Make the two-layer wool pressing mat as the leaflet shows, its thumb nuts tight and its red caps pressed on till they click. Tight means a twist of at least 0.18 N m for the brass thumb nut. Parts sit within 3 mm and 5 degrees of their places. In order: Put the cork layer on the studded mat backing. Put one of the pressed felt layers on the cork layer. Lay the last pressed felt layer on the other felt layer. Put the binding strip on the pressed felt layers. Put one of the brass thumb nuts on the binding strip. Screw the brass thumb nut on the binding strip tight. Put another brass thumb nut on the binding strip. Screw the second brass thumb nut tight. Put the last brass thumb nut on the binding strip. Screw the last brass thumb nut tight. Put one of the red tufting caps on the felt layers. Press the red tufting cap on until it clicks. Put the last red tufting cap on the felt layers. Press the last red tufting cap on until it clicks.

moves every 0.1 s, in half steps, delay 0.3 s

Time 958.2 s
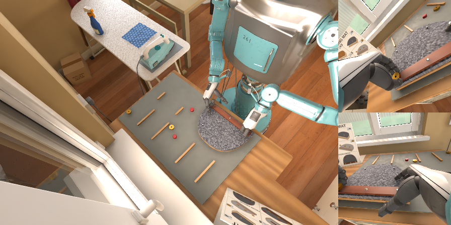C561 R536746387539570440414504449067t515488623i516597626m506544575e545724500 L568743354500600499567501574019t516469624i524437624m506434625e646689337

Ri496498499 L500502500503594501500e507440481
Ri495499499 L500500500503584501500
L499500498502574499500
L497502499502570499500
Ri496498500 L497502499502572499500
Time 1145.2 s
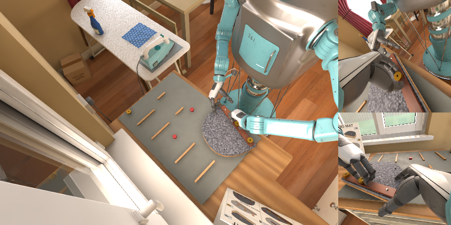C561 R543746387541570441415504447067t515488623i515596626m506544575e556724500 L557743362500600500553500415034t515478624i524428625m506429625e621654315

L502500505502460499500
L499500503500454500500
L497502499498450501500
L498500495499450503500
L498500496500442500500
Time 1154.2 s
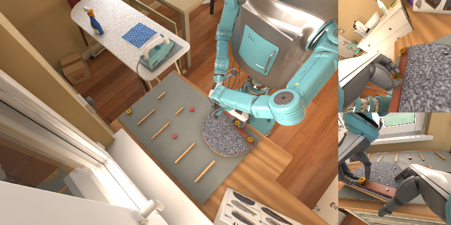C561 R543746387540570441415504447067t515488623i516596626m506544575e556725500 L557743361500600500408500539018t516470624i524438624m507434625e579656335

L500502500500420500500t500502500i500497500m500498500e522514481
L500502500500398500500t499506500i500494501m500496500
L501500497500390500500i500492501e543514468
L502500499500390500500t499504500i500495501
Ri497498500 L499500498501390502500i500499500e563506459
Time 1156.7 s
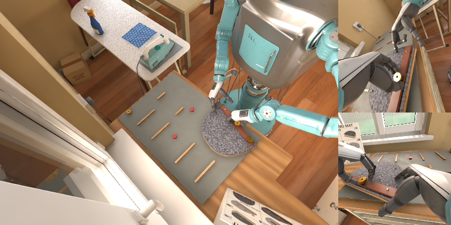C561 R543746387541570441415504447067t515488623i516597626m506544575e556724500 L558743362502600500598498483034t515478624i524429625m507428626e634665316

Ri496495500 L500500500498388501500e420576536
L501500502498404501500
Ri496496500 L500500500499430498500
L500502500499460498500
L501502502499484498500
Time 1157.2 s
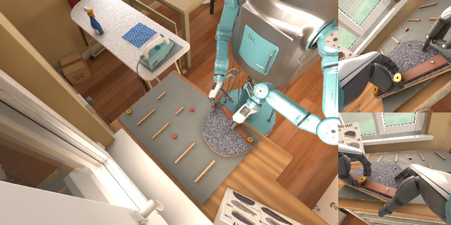C561 R543746387541570441415504447067t515488623i516597626m506544575e556724500 L557742362499600501570500572034t515478624i524429625m507428626e624683323

hold
Ri497495501
hold
hold
hold
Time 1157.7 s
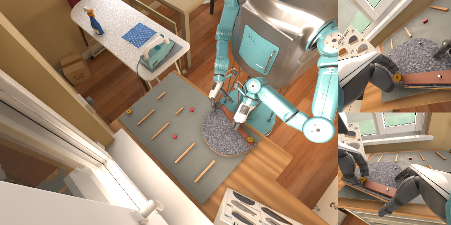C561 R543746387541570441415504447067t515488623i515597626m506544575e556724500 L557742362500600500549500587034t515478624i524429625m507428626e616690328

Ri497496500
Ri497497500
hold
Ri497498500
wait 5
Ri496498500
hold
Ri497499499
hold
Ri496499499 Lt500498500i500502500m499503499
Ri496498500 Lt500493500i500507500m499506499
L498502501t500490500i500510500m500505500
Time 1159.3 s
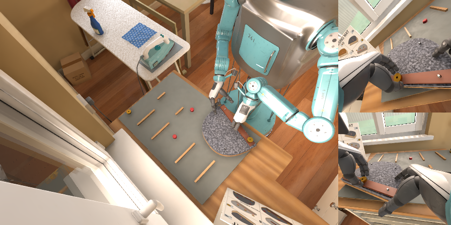C561 R543746387541570441415504447068t515488623i516598625m506544575e556724500 L557742362500600500549500587034t515478624i524429625m507428626e616690328

Ri497496501 Lt500497500i500504500m500504500
L499500498500502500500t500503500i500504500m500504500
Ri497495501 L499502498500516500500m500505500
L499502498500534500500t501495499i500501500m500501500e522474481
L500502500500566500500t501486497i499503498m500503498
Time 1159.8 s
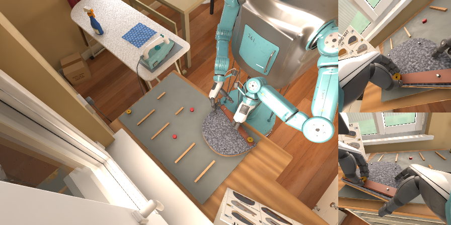C561 R543746387541570441415504447068t515488623i516598626m506544575e556724500 L557742363500600500549500587023t515473625i524437625m506434625e616690328

L500502500500594500500
L499500498500608500500i499504499m500504498e577424461
L499500498500612500500t500487497m500505498
Ri497497500 L501500497502608499500t499485496i499506499m500506498
Ri496497500 L501500497502604499500t499483495i499507498m500507498e519432483
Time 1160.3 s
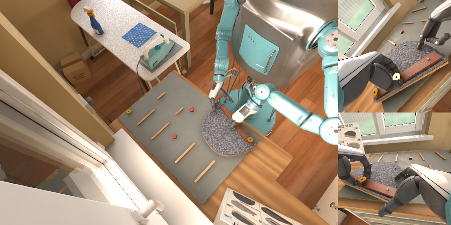C561 R543746387541570441415504447067t515488623i516597626m506544575e556724500 L558743363501600500587500549020t516472624i524438624m506436624e625681322

L498500496503586501500t499482494i499508497m499508497
Ri496497500 L498500496503568501500t499483495
L497500497503558501500
L497500497502554499500e442436493
L496500495500550500500e442446498
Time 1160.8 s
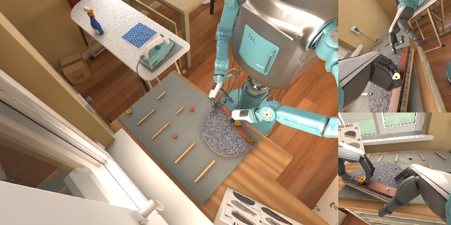C561 R543746387541570441415504447068t515488623i515597626m506544575e556724500 L558743363501600500593499463018t517471624i524439625m506436625e634664316

Ri497498500 L495500494498548501500e463478501
L494500496498546501500e490518502
L494500496500548500500t497483495i498506498
L495500498502550499500e493538503
L495500498500570500500
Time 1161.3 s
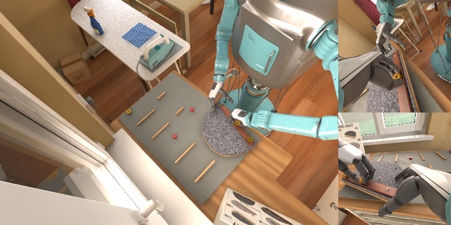C561 R543746387541570441415504447068t515488623i515598626m506544575e556725500 L558743363500600500566500425018t518470624i524439624m505437624e623652315

L495500498500594500500t496483494i499507498
L495500498502610499500
L496500500502612499500t495484495e407514527
Ri497496500 L494498501500612500500
L495498502500614500500e403496537
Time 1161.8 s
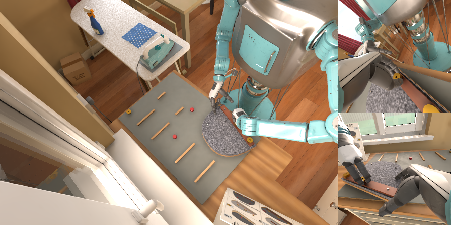C561 R543746387541570441415504447068t515488623i516598626m506544575e556725500 L558743362500600499508499400018t517470624i524439625m505436624e617661317

L495500502499614498500
L495498502499612498500
L495498504499612498500e429492543
Ri497496501 L495498504500612500500
Ri497495501 L495498504500614500500e448482536
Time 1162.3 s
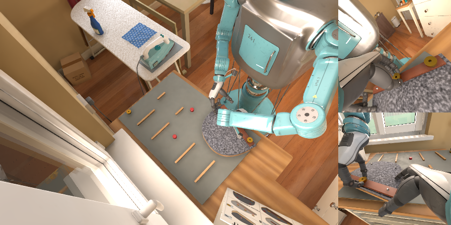C561 R543746387541570441415504447068t515488623i516598625m506544575e556725500 L558743362500600500419500441018t516470624i524439625m505436625e595662325

L498498505499610498500t496487496i499505498m501507497
L498498505499588498500t498495499i500502499m500503499
L500498504499558498500t500501500i500499500m499500500
Ri496495500 L500498504500516500500t500501500i500499500m499499500
L500498504500478500500t500502500i500499500m500498500
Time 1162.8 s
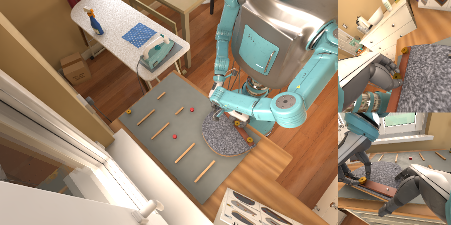C561 R543746387541570441415504447067t515488623i516597626m506544575e556724500 L557743362500600500406500534018t515470624i524439625m506435625e581659334

L501500502500438500500t500502500i500498500m500498500e513508490
L500500500500408500500t500505500i499495500m500496500
L500502500500392500500i499493500m501496500
L502502499502390499500t499504500e547514468
L502500499502392499500
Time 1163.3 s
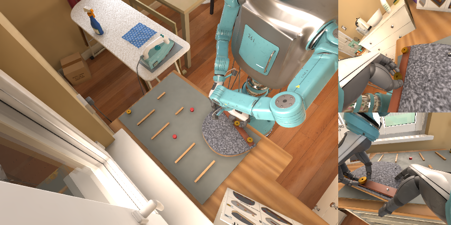C561 R543746387541570441415504447068t515488623i516597626m506544575e556724500 L558742362500600500402500520025t516473624i524435625m505433625e580659334

Ri497494501 L500500500500392500500
L500502500500390500500e574504460
L500502500501390502500
L499500498501392502500e589494464
L500500500501392502500
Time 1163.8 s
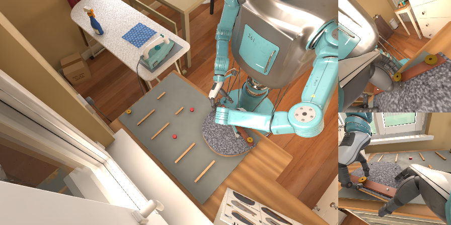C561 R543746387541570441415504447067t515488623i515597626m506544575e556724500 L558743362500600499430500429034t515478624i524428625m506429625e593663326

L500500500500390500500e590486475
L500500500501392502500
L500500500501408502500
L501500502501428502500e539476494
L501500502501438502500e527480497
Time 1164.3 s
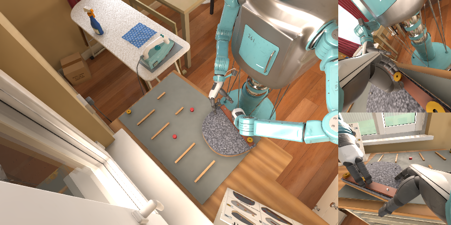C561 R543746387541570441415504447067t515488623i516597626m506544575e556724500 L557743362501600499523499403034t515478624i524428625m506429625e616661317

Ri497495500 L501500502501440502500e538508501
L502500504502440499500e550538504
L501500502502438499500e552554509
L497500499500436500500e550560515
L498500496498426501500
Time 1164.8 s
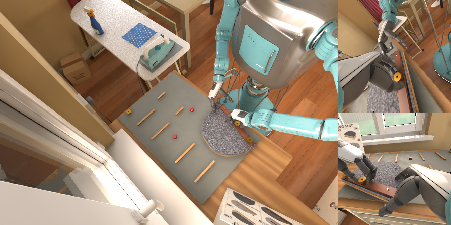C561 R543746387541570441415504447067t515488623i516597626m506544575e556724500 L558743362500600500577500436034t515478624i524428625m506429625e628658315

Ri497494501 L499502498498416501500
L497500497499406503500
Ri497493501 L495498498499396503500
L497500499498390501500e445576529
L498500501498390501500
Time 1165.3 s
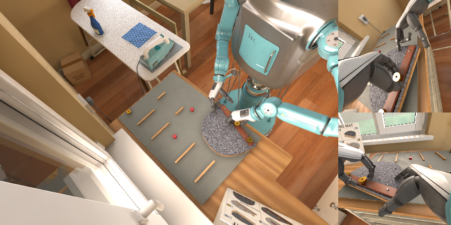C561 R543746387541570441415504447067t515488623i516597626m506544575e556724500 L558743363501600500600499497034t515478624i524428625m506429625e638672319

L498500501498402501500e421566540
L501502502499428498500
L500502500499458498500
L500502500499482498500
hold
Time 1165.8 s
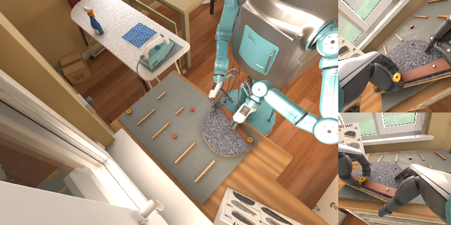C561 R543746387541570441415504447067t515488623i516597626m506544575e556724500 L557742362499600501563500578034t515478624i524428625m506429625e626691327

Ri497493501
hold
hold
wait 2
Ri497494500
hold
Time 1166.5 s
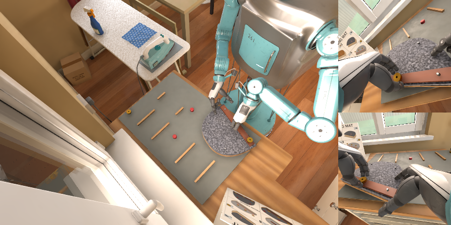C561 R543746387541570441415504447067t515488623i516596626m506544575e556724500 L557743362500600500552500585034t515478624i524428625m506429625e621694330

Ri496495500
Ri496494501
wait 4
Ri497495500
hold
Lt500498500i500501500m500502500
Lt500492500i500507500m500507500
Lt500495500i500505500m500504500
Lt500495499i500502500m500502499
Lt501489497i500503499m500504498
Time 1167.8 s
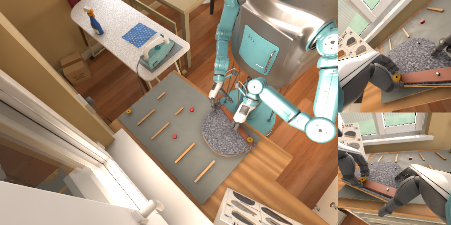C561 R543746387541570441415504447067t515488623i515597626m506544575e556724500 L557743362500600500552500585034t515478624i524429625m506429625e621694330

Lt502482495i499506498m500507497
Ri497494501 Lt501484495m500506498
Lt501484495i499505499m500507498
hold
L497500499500514500500t501484495i499506499m499509497
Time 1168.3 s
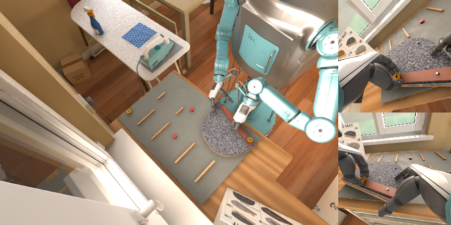C561 R543746387541570441415504447067t515488623i516597626m506544575e556724500 L558743362500600500552500585020t516470624i523435624m506435624e621694330

L497500499500532500500m499510497
L499500498500564500500t501483495e544452465
L500502500500592500500
Ri496495500 L500502500500606500500
L500502500502610499500e560418467
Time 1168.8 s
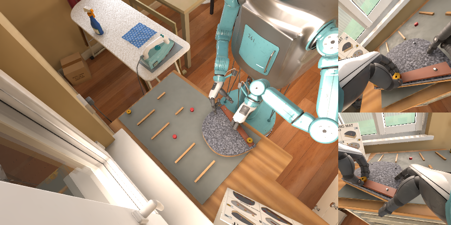C561 R543746387541570441415504447067t515488623i516596626m506544575e556724500 L557743362500600500566500576019t516470624i523437624m505435625e623693329

L500502500502606499500
L500502500502598499500
L498502501503588501500
L498502501504576500500t499483495e473448484
L498502501502568499500
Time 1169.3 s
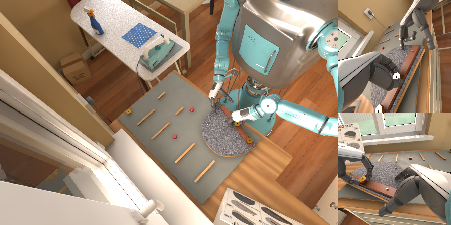C561 R543746387541570441415504447067t515488623i515596626m506544575e556724500 L558743362501600499600499492018t517470624i523437624m505436625e637674319

L498502501502566499500
L497502499502564499500
Ri497495501 L496502500500564500500
L496502502500566500500e469522505
L496502502502580499500t498482494i500504499
